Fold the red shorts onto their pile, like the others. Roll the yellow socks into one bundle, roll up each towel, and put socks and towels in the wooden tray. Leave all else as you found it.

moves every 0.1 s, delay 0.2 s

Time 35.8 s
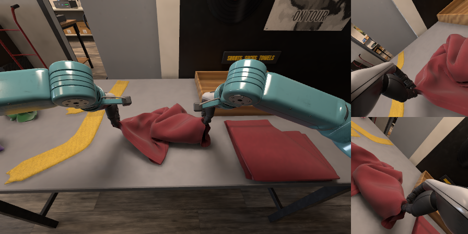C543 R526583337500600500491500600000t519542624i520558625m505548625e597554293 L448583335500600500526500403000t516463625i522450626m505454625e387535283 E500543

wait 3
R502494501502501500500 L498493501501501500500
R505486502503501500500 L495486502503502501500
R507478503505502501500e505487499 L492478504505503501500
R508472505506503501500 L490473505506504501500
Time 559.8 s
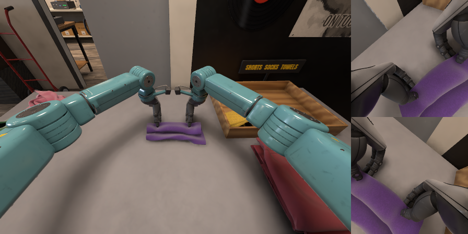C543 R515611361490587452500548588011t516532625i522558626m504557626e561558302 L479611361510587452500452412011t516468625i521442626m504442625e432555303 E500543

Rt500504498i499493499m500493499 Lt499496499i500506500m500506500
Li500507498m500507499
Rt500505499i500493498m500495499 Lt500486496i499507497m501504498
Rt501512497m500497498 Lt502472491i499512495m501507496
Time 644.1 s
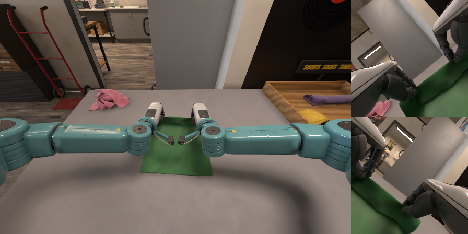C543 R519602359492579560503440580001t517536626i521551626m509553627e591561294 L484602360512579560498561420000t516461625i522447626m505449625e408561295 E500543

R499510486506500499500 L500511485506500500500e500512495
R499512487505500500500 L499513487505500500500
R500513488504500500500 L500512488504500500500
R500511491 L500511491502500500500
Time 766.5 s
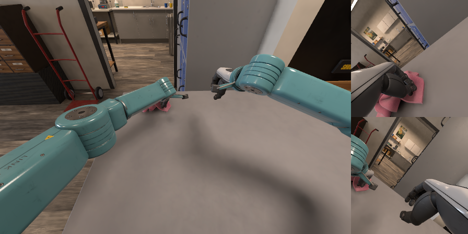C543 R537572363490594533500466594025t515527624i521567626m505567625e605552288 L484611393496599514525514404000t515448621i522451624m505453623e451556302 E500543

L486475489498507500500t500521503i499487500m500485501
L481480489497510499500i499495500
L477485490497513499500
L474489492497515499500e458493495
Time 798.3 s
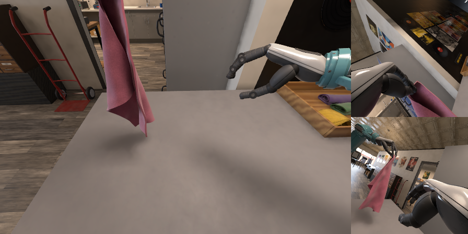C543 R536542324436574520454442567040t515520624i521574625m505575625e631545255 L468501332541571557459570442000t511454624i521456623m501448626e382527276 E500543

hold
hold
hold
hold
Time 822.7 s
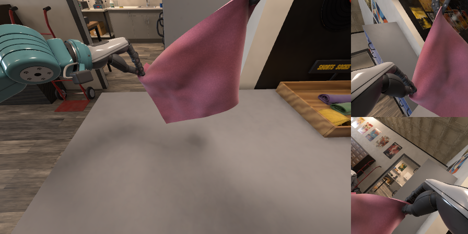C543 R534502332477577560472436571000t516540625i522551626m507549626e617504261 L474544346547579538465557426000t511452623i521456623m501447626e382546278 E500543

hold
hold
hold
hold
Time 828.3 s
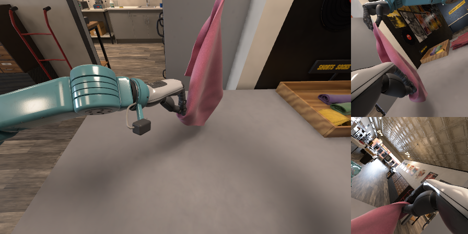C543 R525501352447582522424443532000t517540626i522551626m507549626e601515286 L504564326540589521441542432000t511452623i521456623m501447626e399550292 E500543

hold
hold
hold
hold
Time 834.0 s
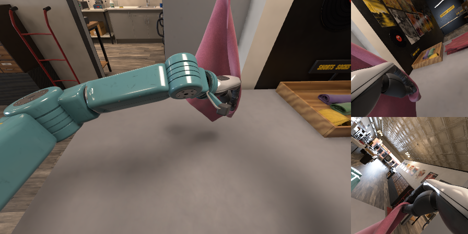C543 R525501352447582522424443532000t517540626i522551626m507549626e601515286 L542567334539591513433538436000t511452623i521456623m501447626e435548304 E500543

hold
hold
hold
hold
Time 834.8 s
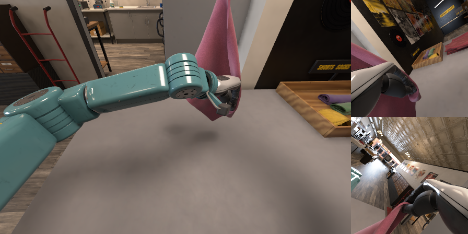C543 R525501352447582522424443532000t517540626i522551626m507549626e601515286 L542567334539591513433538436000t511452623i521456623m501447626e435548304 E500543

hold
hold
hold
hold
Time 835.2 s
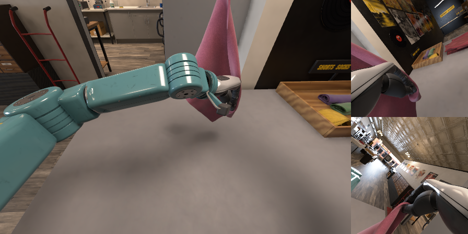C543 R525501352447582522424443532000t517540626i522551626m507549626e601516286 L542567334539591513433538436000t511452623i521456623m501447626e435548304 E500543

hold
L499499498t507472486i498516491
L498498497t506484492i499506496m504507495
L498499498t504506499i501489501m503496498
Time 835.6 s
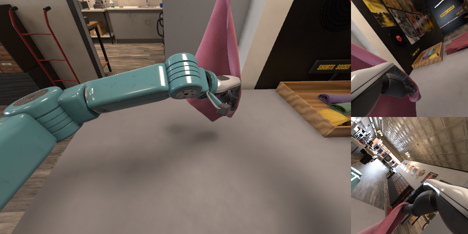C543 R525501352447582522424443532000t517540626i522551626m507549626e601516286 L541566334539591513433538436000t511452623i521456623m501447626e435548304 E500543

L499500499t504517501i501479502m502488499
Lt504520502i501479502m502487499
Lt504527504i501479503m502488500
Li499487501m502493500
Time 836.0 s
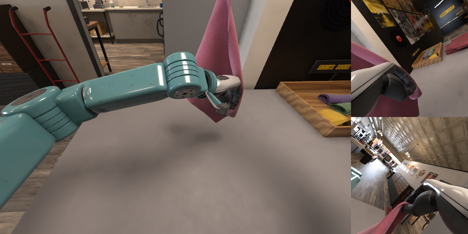C543 R525501352447582522424443532000t517540626i522551626m507549626e601515286 L541566333539591513433538436000t514456622i521445624m503439625e435548304 E500543

Lt499505500i499492500m501496500
Lt499498500m500499500
Lt499496500i499498500m500502500
Li499500500m500504500
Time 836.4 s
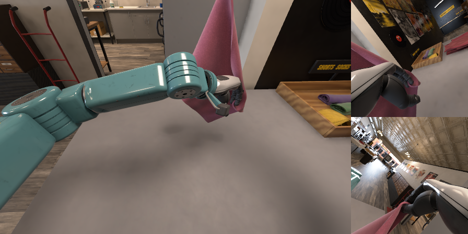C543 R525501352447582522425443532000t517540626i522551626m507549626e601515286 L541566333539591513433537436033t516476624i521429625m505428625e435548304 E500543

Lt500504500i499495500m500499500
L496498496t500507500i499492499m500496499
L492496491i499491499m501495499
L487494486500499500500e486495499
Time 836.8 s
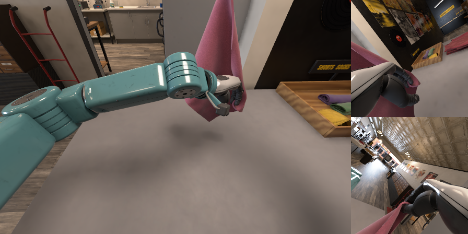C543 R525501352447582522424443532000t517540626i522551626m507549626e601515286 L541566333539591513433537436033t515475625i521427625m504427626e435548304 E500543

L482493482m501500500
L480493479
L479493479500499500500i499499501m501503500
L479494480500499499500i500500501m501504500
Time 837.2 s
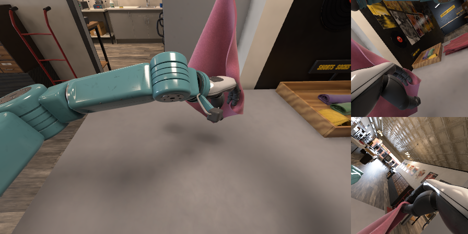C543 R525501352447582522425443532000t517540626i522551626m507549626e601515286 L533563325539591514434538435044t515480625i521422624m504422625e427546303 E500543

L478494480500499499500m501505500
L477495481500498499500i500501501
L476494484500498498500m500504500
L474494489499499498500i499500500
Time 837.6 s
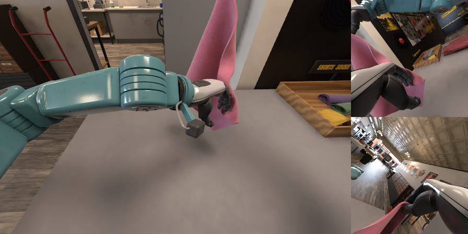C543 R525501352447582522425443532000t517540626i522551626m507549626e601515286 L524560317540590515436539434041t515480625i521424625m504424625e418547301 E500543

L472494493499499498500i499500500m500503500e471497489
L471493497
L471492501499500498500
L471493503498500497500i500499500
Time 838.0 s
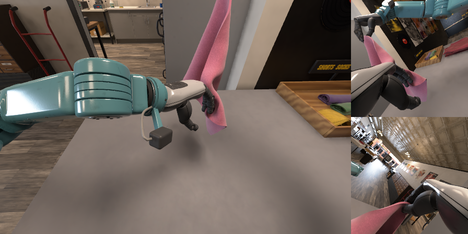C543 R525501352447582522425443532000t517540626i522551626m507549626e601515286 L512558313543589515439541433040t515481625i521425626m504426625e406546296 E500543

L471494503m501501500
L471493504498500498500
L471493505498499497500
L471493506497499497500
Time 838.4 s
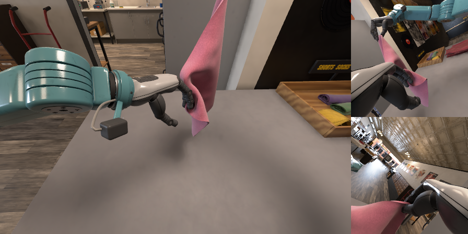C543 R525501352447582522425443532000t517540626i522551626m507549626e601515286 L499554314546588513440542432039t515480625i521426626m504427625e393546288 E500543

L471493506497500497500i499499500m500500499
L471493507497500496500i499499499
L472493509497500495500e478497475
L473494512496501495500
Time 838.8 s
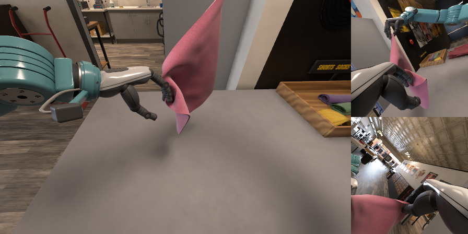C543 R525501352447582522425443532000t517540626i522551626m507549626e601515286 L487551317551586510443542429040t515480625i521426625m504426625e382546278 E500543

L475494516496501495500m500500501
L476495519496501495500
L478495520496501494500
L483496517496501495500
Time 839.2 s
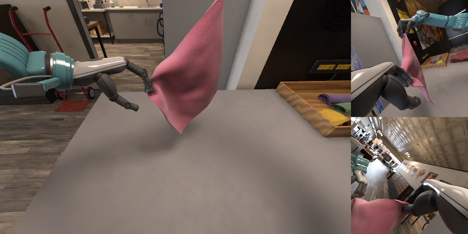C543 R525501352447582522425443532000t517540626i522551626m507549626e601515286 L477549322556582506445542428040t515480625i521425625m504426625e377546271 E500543

L488498513497501497500i501500501m501500500
L494499507498500498500
hold
L499500500
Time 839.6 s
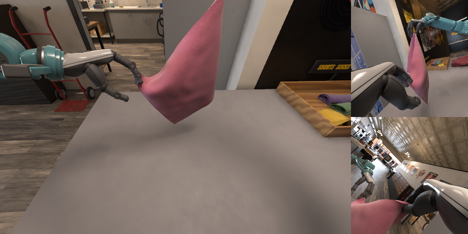C543 R525501352447582522424443532000t517540626i522551626m507549626e601515286 L470547328561579501447542427040t515480625i521425625m504426625e376547269 E500543

hold
hold
Li499501500
Lm499500500
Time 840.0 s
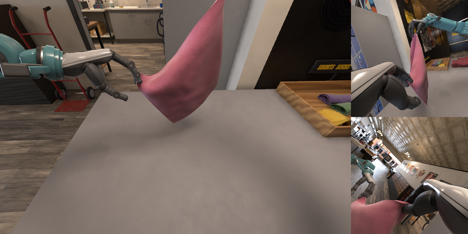C543 R525501352447582522424443532000t517540626i522551626m507549626e601515286 L470547329562578501447542426040t515480625i522425626m505426625e375548269 E500543

hold
hold
Li500501499
hold
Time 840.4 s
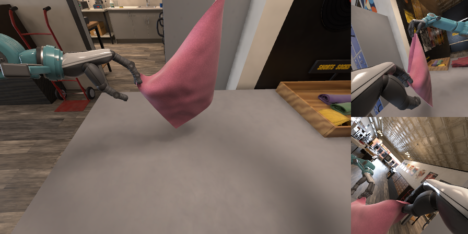C543 R525501352447582522424443532000t517540626i522551626m507549626e601515286 L470547329562579501447542426040t515480625i521426626m504426625e375548269 E500543

Li500500499m500499499
hold
Lm501499500
hold
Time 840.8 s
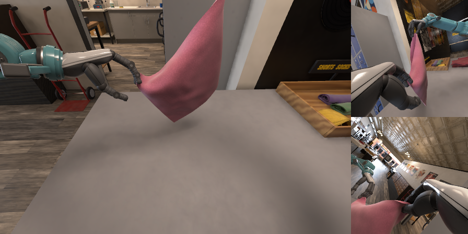C543 R525501352447582522424443532000t517540626i522551626m507549626e601515286 L470547329562579501447542426040t515480625i521426625m504426625e375548269 E500543

Li500500501
hold
hold
hold
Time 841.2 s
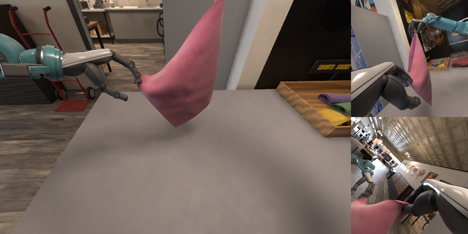C543 R525501352447582522424443532000t517540626i522551626m507549626e601515286 L470547329562579501447542426040t515480625i521425625m504425625e375548269 E500543

Lm500501500
hold
hold
hold
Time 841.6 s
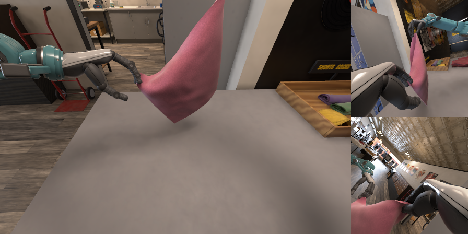C543 R525501352447582522424443532000t517540626i522551626m507549626e601515286 L470547329562579501447542426040t515480625i521426626m504425625e375548269 E500543

hold
hold
hold
hold
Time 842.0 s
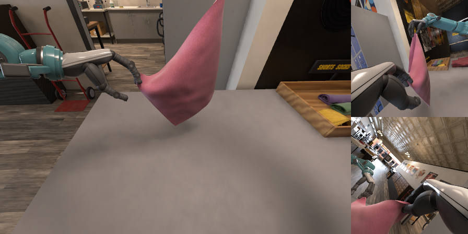C543 R525501352447582522424443532000t517540626i522551626m507549626e601515286 L470547329562579501447542426040t515480625i521426626m504425625e375548269 E500543

hold
hold
Lm499501500
hold
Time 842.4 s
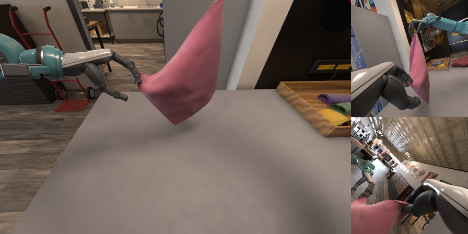C543 R525501352447582522424443532000t517540626i522551626m507549626e601515286 L470547329562579501447542426040t515480625i521426626m504425625e375548269 E500543

hold
hold
Lm501500500
hold
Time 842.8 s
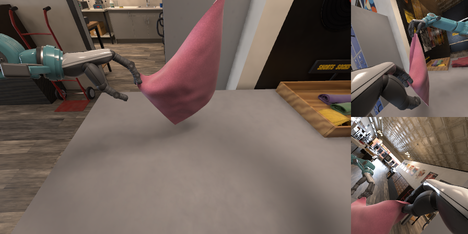C543 R525501352447582522424443532000t517540626i522551626m507549626e601515286 L470547329562579501447542426039t515480625i521426626m503426625e375548269 E500543

hold
hold
hold
hold
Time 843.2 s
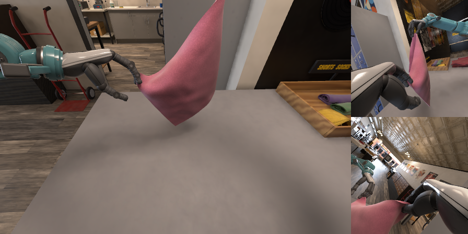C543 R525501352447582522424443532000t517540626i522551626m507549626e601515286 L470547329562579501447542426040t515480625i521426626m504426625e375548269 E500543

hold
Lm500499500
hold
hold
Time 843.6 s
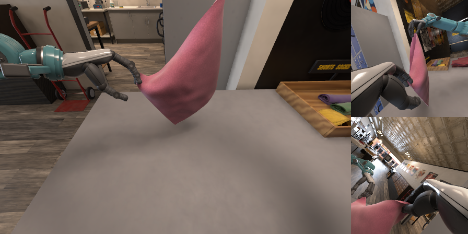C543 R525501352447582522424443532000t517540626i522551626m507549626e601515286 L470547329562579501447542426040t515480625i521426626m504426625e375548269 E500543

hold
hold
Li500499499
L502500498
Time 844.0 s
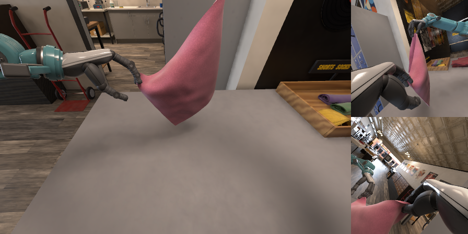C543 R525501352447582522424443532000t517540626i522551626m507549626e601515286 L470547329562579501447542426040t515480625i521426626m504425625e375548269 E500543

L507502494501500502500
L513504490503500504500m500501500
L520505485504499505500
L525506482504499505500i500500501
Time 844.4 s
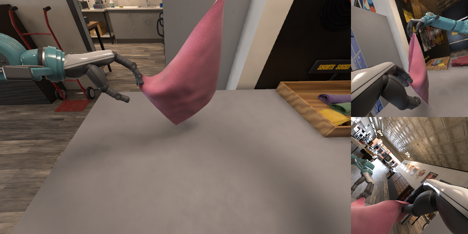C543 R525501352447582522424443532000t517540626i522551626m507549626e601515286 L473548326560580502446542427041t515480625i521425625m504425625e376547270 E500543

L528507483505499505500
L529507486504499505500i500501501
L530507489504500505500i500501500
L531508492504501505500
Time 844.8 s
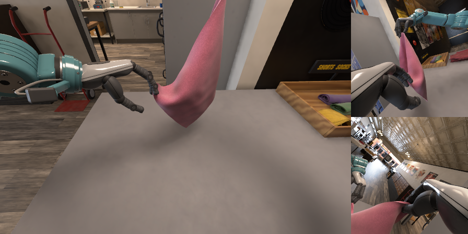C543 R525501352447582522424443532000t517540626i522551626m507549626e601515286 L483551320554584508444543429040t515480625i521425626m504425625e379546274 E500543

L531508494503501504500e523498524
L531508495503501504500
L531508496503502504500
L532508497503502503500m500500499
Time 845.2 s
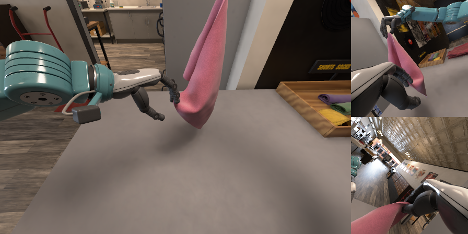C543 R525501352447582522424443532000t517540626i522551626m507549626e601515286 L498555317547587512440542432040t515480625i521426625m504426625e391546286 E500543

L532508497502502503500
L531508498501502503500
L531508499501501503500
L531509502501500503500
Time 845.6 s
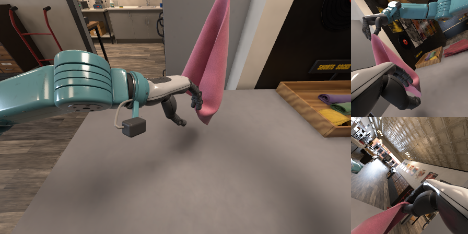C543 R525501352447582522424443532000t517540626i522551626m507549626e601515286 L510558316544589513436541435039t515480625i521426625m504426625e401546294 E500543

L530509506500500503500m500499501
L529508511500500502500
L527508515500500502500e527497508
L526508517500500502500
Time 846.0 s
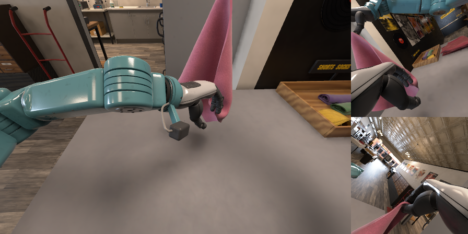C543 R525501352447582522424443532000t517540626i522551626m507549626e601515286 L523562318540591513434538435040t515480625i521426625m504426625e415547300 E500543

L525507519499500502500
L522506519
L516505515499500501500m501500500
L510504510
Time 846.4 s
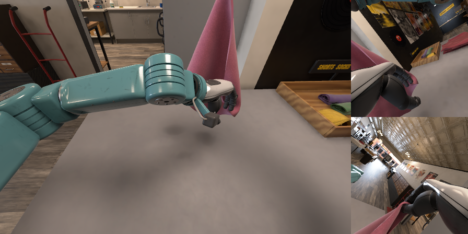C543 R525500352447582522424443532000t517540626i522551626m507549626e601515286 L535565326537592512433535435040t515480625i521426625m504425625e429546303 E500543

L505501505
hold
hold
Li499500500
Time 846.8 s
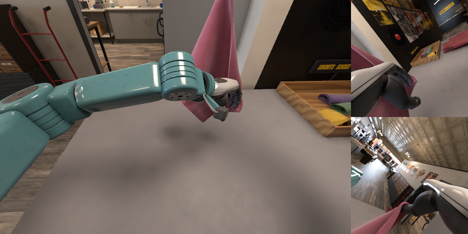C543 R525500352447582522424443532000t517540626i522551626m507549626e601515286 L538566329536593511433534434040t515480625i521426625m505425625e432546304 E500543

Lt500504500i500503500m499496500
Lt497519500i501507501m500486501
Li501508501m500483502
Li500509500m500483501
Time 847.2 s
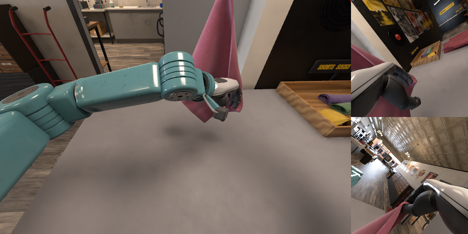C543 R525500352447582522424443532000t517540626i522551626m507549626e601515286 L538566329536593511433534434042t515483625i521427626m504423625e432546304 E500543

Li499511498m500484499
Li499512498m500488498
Li499511498
Li500509498
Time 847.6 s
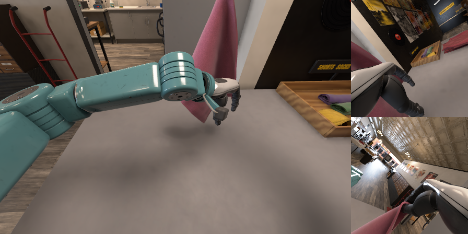C543 R525500352447582522424443532000t517540626i522551626m507549626e601515286 L538566329536593511433534434064t512499625i521441625m504399626e432546304 E500543

hold
Li500503499
hold
hold
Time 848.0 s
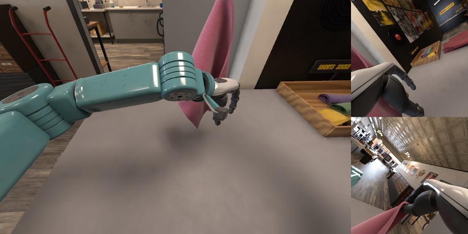C543 R525500352447582522424443532000t517540626i522551626m507549626e601515286 L538566329536593511433534434061t512499625i521450623m504397625e432546304 E500543

hold
hold
hold
hold
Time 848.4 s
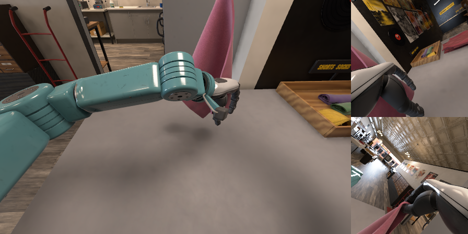C543 R525500352447582522424443532000t517540626i522551626m507549626e601515286 L538566329536593511433534434061t512499625i521451623m504397625e432546304 E500543

hold
hold
hold
hold
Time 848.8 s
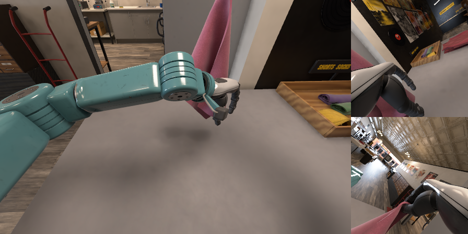C543 R525500352447582522424443532000t517540626i522551626m507549626e601515286 L538566329536593511433534434061t512499625i521451623m504397625e432546304 E500543

hold
hold
hold
hold
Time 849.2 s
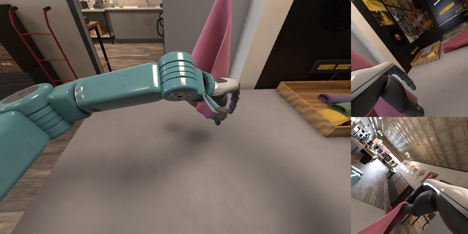C543 R525500352447582522424443532000t517540626i522551626m507549626e601515286 L538566329536593511433534434061t512499625i521451623m504397625e432546304 E500543

hold
hold
hold
hold
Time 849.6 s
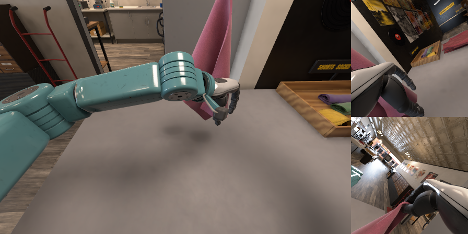C543 R525500352447582522424443532000t517540626i522551626m507549626e601515286 L538566329536593511433534434061t512499625i521451623m504397625e432546304 E500543

hold
hold
hold
hold
